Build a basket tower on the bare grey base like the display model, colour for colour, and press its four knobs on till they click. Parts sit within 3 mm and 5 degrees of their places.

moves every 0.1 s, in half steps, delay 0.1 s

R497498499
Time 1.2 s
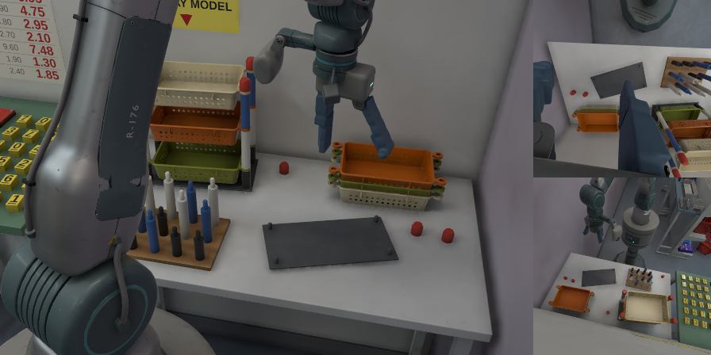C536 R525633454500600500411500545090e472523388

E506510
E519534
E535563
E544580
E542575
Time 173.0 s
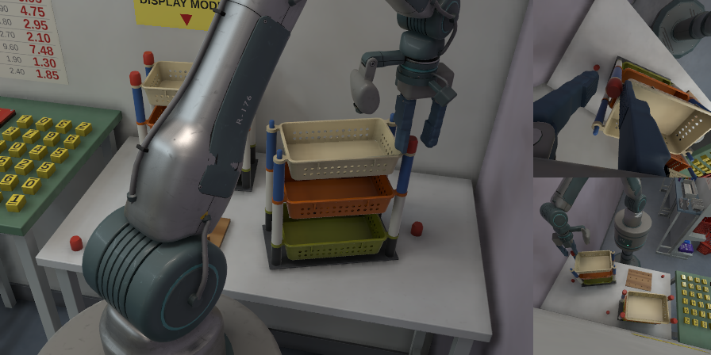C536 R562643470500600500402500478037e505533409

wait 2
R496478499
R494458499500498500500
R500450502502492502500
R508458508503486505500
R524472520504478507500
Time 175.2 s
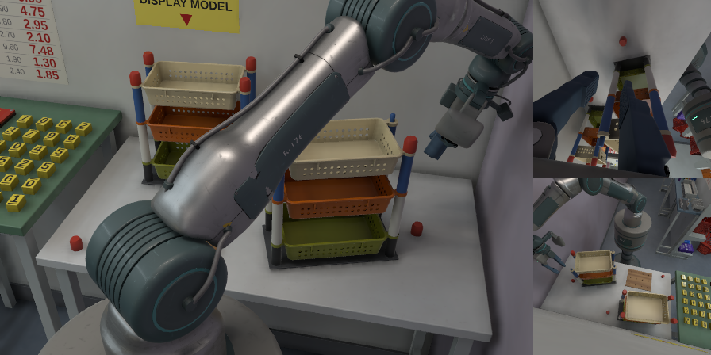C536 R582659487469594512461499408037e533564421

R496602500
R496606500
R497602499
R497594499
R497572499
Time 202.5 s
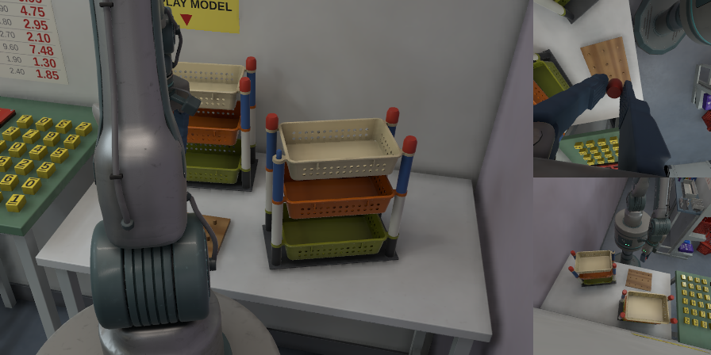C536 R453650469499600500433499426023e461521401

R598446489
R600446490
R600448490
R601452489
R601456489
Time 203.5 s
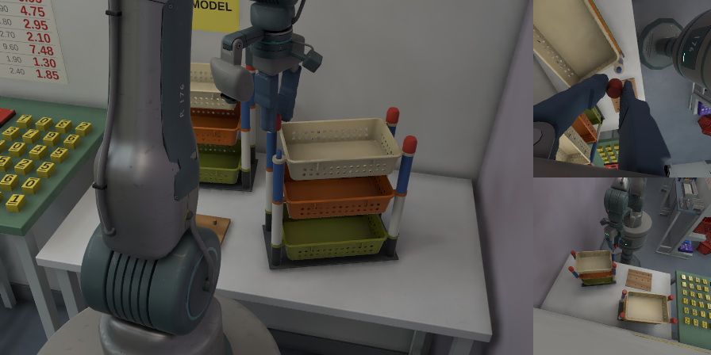C536 R502629464499600500433499426023e473517387

R504514499
hold
hold
hold
hold
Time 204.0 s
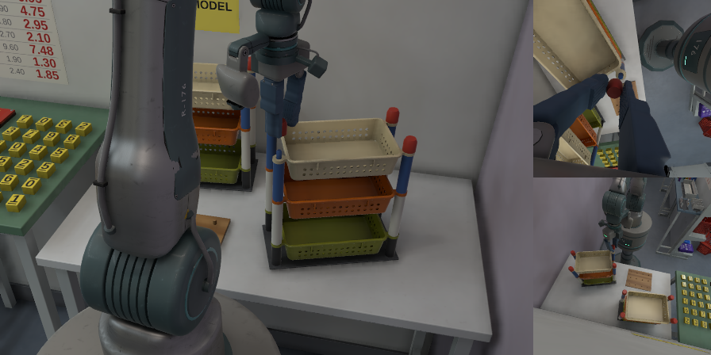C536 R503632464500600500433500426023e474518388

hold
R500498500
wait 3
R498516489
R497534479
R498534483
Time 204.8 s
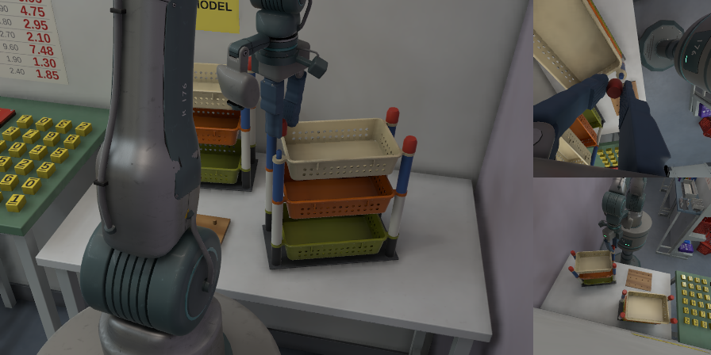C536 R503633464500600500433500426023e474518389

R499524493
R499520499
R499520499
R500520497
R500520497
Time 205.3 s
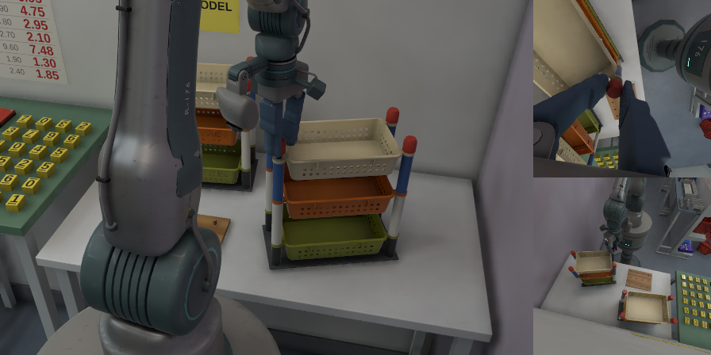C536 R502641462500600500433500426023e476519391

R500512497
hold
hold
R499510499
R499518499
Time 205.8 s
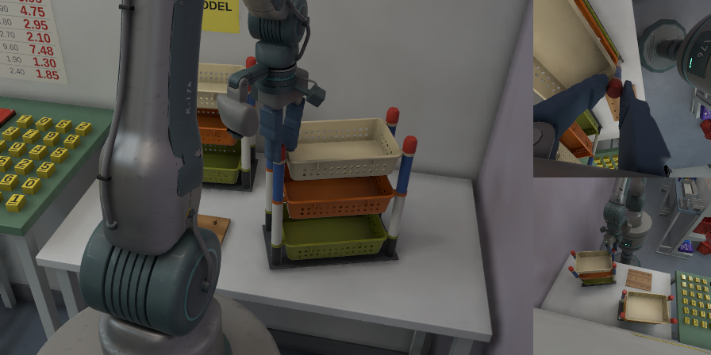C536 R503643462500600500433500426023e476519393

R499526499
R499532499
hold
R499532496497500503500
hold
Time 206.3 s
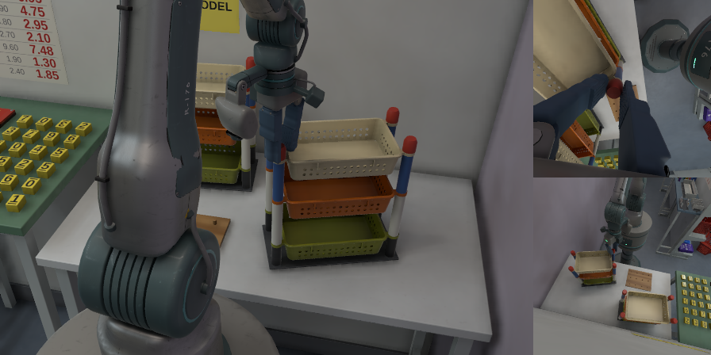C536 R503644462501600502433502426024e476519393

hold
hold
hold
R499508496
R499498496497500503514
R499496496499500501500
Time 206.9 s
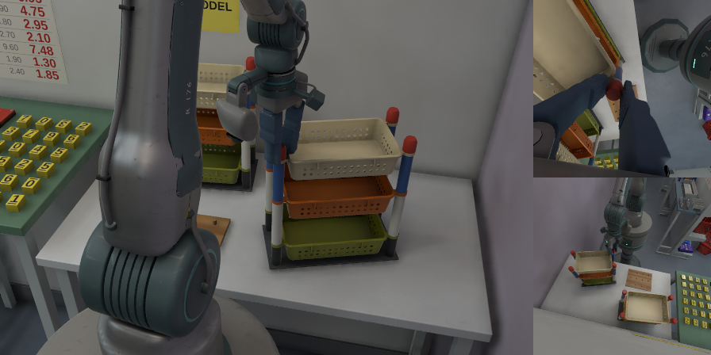C536 R503645462501600501433501426023e476519393

R497494494
R495492494
R495490494
R496482496
R500472497
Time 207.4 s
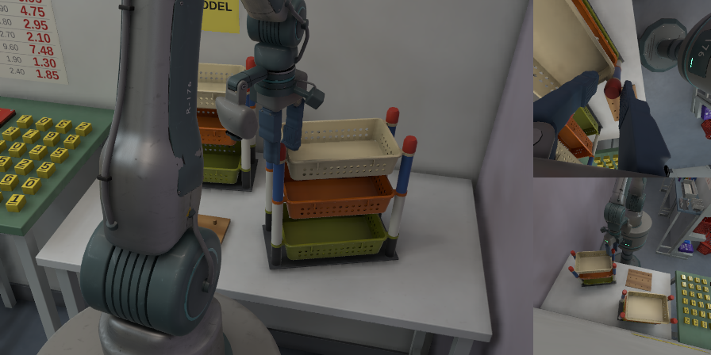C536 R502644461500600500433500426037e476519392

R500462497
R500460497
R499472499
hold
hold
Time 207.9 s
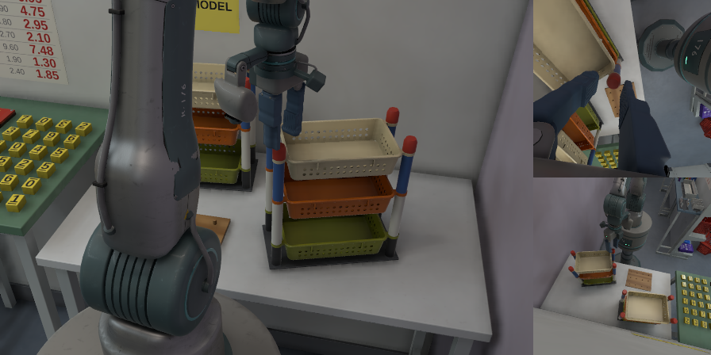C536 R502636461500600500433500426037e474518388

hold
R514498512
R526500525
R522506521
R507510507
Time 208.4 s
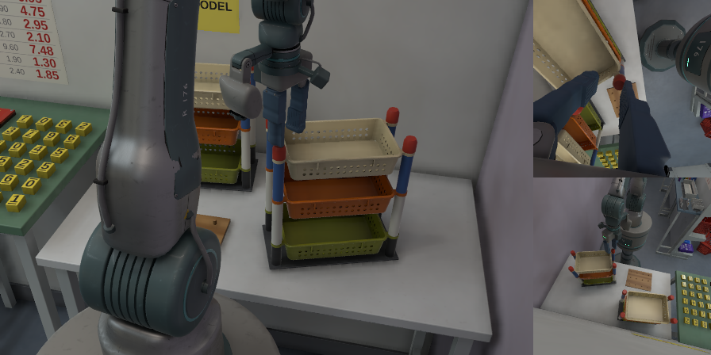C536 R505636464500600500433500426037e476519391

R497510497
R497508494
hold
hold
hold
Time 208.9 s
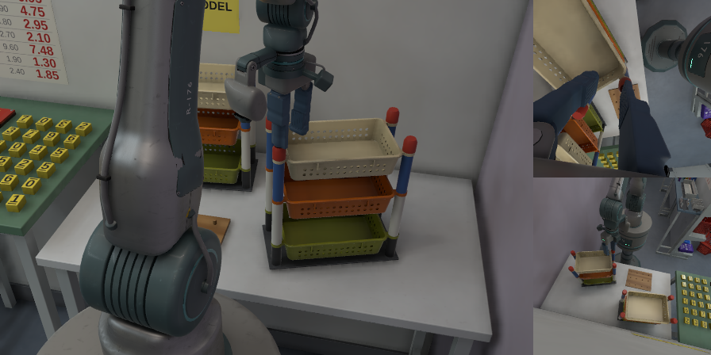C536 R506638465500600500433500426037e477519392

R499514499
R499524499
R499534499
R500542497
R499544496
R497540497
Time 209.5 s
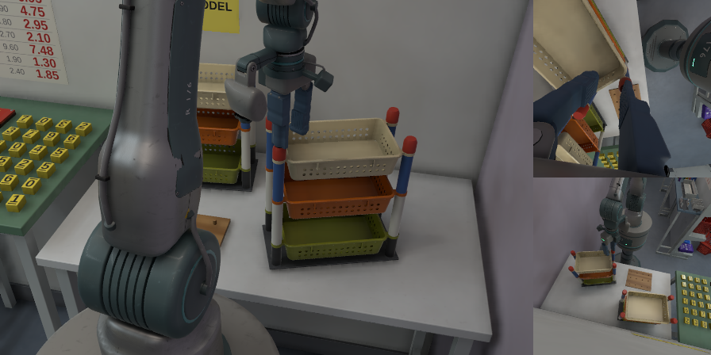C536 R506638465500600501433501426037e477519394

R497526497
R499510499
R500506497
hold
hold
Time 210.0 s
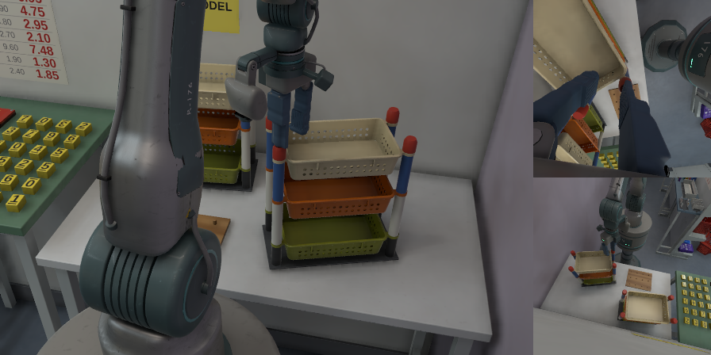C536 R506638466500600500433500426037e477519393

hold
R497516497
R497528497
R499540496
R499550496
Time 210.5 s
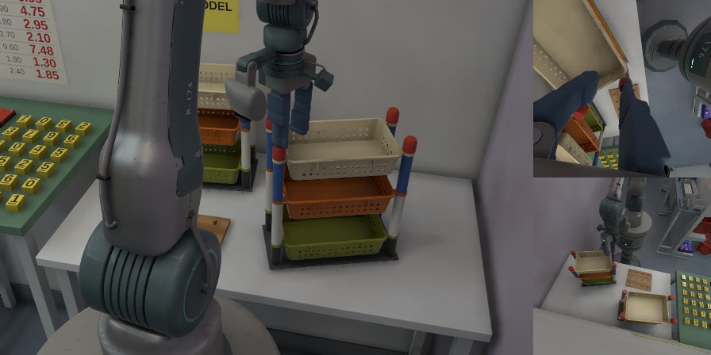C536 R506638465500600501433500426037e477519393

R497552497
R497548497
R499530499
R499510499
R499506499
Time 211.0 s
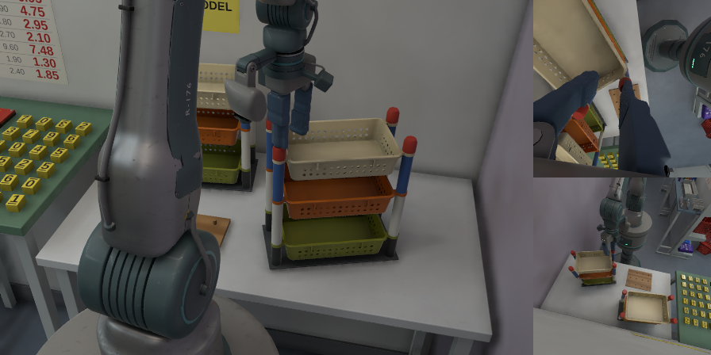C536 R506638465500600501433500426037e477519393

R499506496
hold
hold
hold
R499492496500500500523
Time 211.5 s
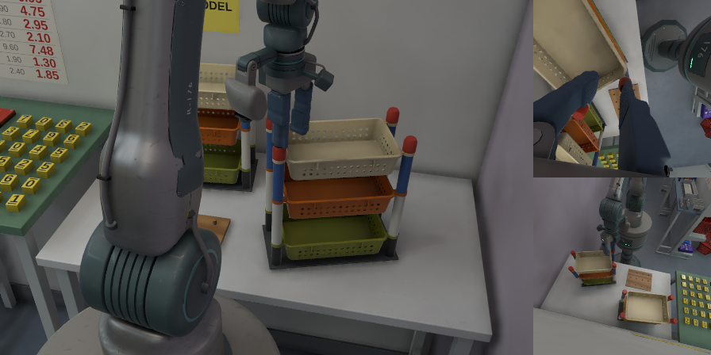C536 R506638465500600500433500426037e477519393

R497476494
R492460483
R486456464
R476456441
R469460428
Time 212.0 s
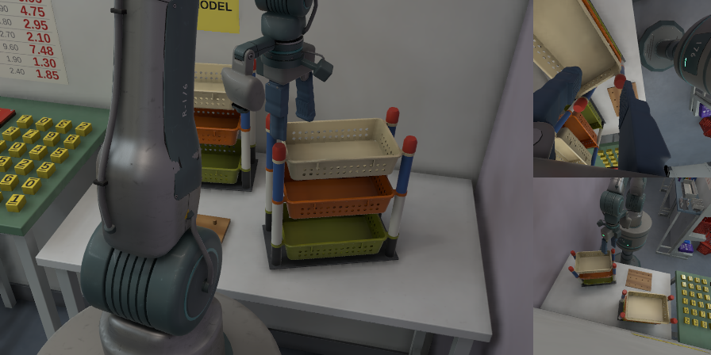C536 R504631462500600500433500426060e474517386

R468470424
R470480429
R478492447
R486502464
R492504483
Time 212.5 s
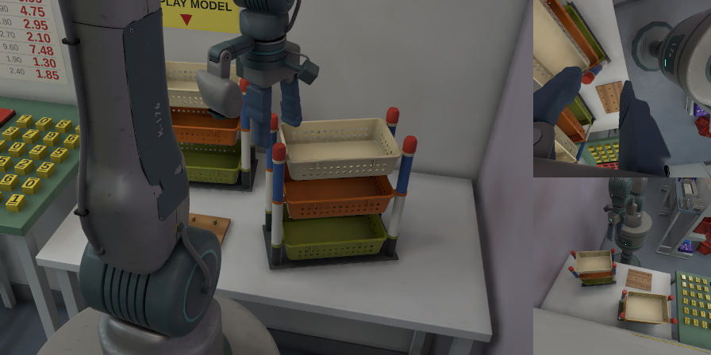C536 R497625444500600501433501426060e466515366

hold
hold
hold
hold
R500498497
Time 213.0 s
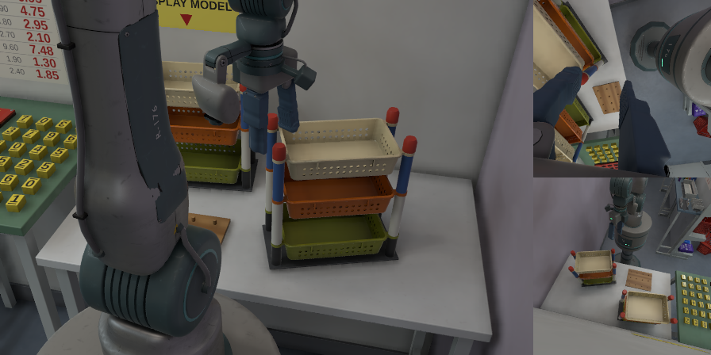C536 R496625442500600500433500426060e465515365

hold
hold
hold
hold
hold
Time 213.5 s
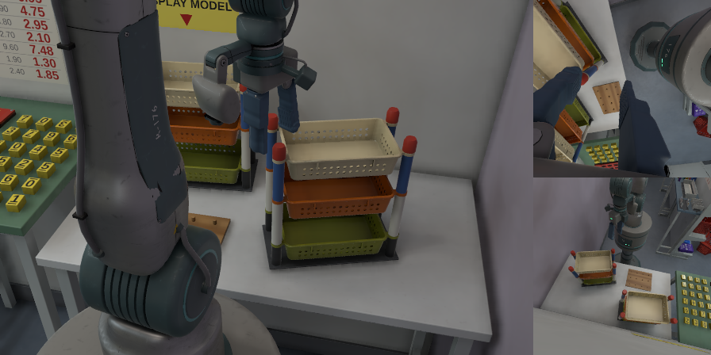C536 R496625442500600500433500426060e465515365

done
